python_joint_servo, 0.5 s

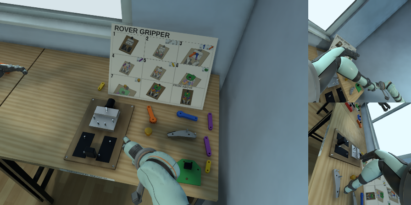R joints 55 65 -44 114 97 -56 -13, 498 -146 151, 33 7 -94, 22 96 14, 81, tips 13 -10 103, 18 89 104, 3 89 105. L joints 3 87 -6 124 25 27 136, 420 226 320, -1 -99 14, -100 0 -4, 81, tips 13 10 103, 18 -89 104, 3 -89 105. Torso joints 244. Base. Camera 256 -334 785, 54 31 -78, 54 -84 4
right.servo_j([0.955, 1.142, -0.775, 1.984, 1.695, -0.981, -0.221])
right.gripper.move(0.081)
right.move_thumb(0.013, -0.010, 0.103)
right.move_index(0.018, 0.089, 0.104)
right.move_middle(0.003, 0.089, 0.105)
left.servo_j([0.044, 1.527, -0.102, 2.171, 0.445, 0.465, 2.378])
left.gripper.move(0.081)
left.move_thumb(0.013, 0.010, 0.103)
left.move_index(0.018, -0.089, 0.104)
left.move_middle(0.003, -0.089, 0.105)
torso.move(0.244)
base.move(0.000, 0.000, 0.000)

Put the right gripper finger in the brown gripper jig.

right.servo_j([0.950, 1.154, -0.770, 2.003, 1.691, -0.978, -0.212])
left.servo_j([0.017, 1.529, -0.073, 2.186, 0.451, 0.461, 2.372])
base.move(0.117, 0.053, -0.056)
